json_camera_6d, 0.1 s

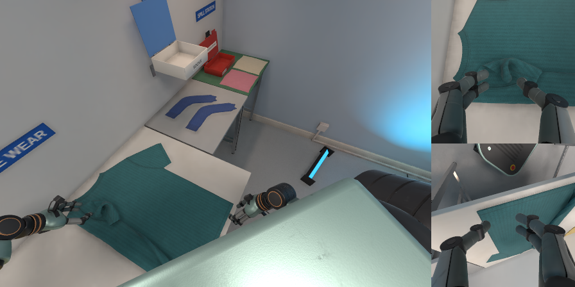R 86 282 681, -51 50 70, -49 50 -71, 42, tips 0 -30 146, 12 29 147, -12 29 146. L -536 272 664, 16 15 98, 90 39 -21, 48, tips 0 32 145, 12 -32 147, -12 -32 146. Base. Head -22 54. Camera 1605, 0 -59 -81
{"right": {"position": [0.086, 0.282, 0.681], "rotation": [0.709, 0.705, 0.007, -0.491, 0.501, -0.713], "gripper": 0.042, "thumb": [0.000, -0.030, 0.146], "index": [0.012, 0.029, 0.147], "middle": [-0.012, 0.029, 0.146]}, "left": {"position": [-0.536, 0.272, 0.664], "rotation": [0.412, -0.908, 0.069, 0.896, 0.391, -0.211], "gripper": 0.048, "thumb": [0.000, 0.032, 0.145], "index": [0.012, -0.032, 0.147], "middle": [-0.012, -0.032, 0.146]}, "base": [0.000, 0.000, 0.000], "head": [-0.393, 0.944]}

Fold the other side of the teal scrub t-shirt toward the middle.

{"right": {"position": [0.074, 0.280, 0.702], "rotation": [0.727, 0.684, 0.061, -0.471, 0.562, -0.680], "gripper": 0.043, "thumb": [0.000, -0.031, 0.146], "index": [0.012, 0.030, 0.147], "middle": [-0.012, 0.029, 0.146]}, "left": {"position": [-0.540, 0.288, 0.669], "rotation": [0.408, -0.911, 0.058, 0.897, 0.388, -0.213], "gripper": 0.040, "thumb": [0.000, 0.030, 0.145], "index": [0.012, -0.029, 0.147], "middle": [-0.012, -0.029, 0.146]}, "base": [0.000, 0.000, 0.000], "head": [-0.393, 0.944]}
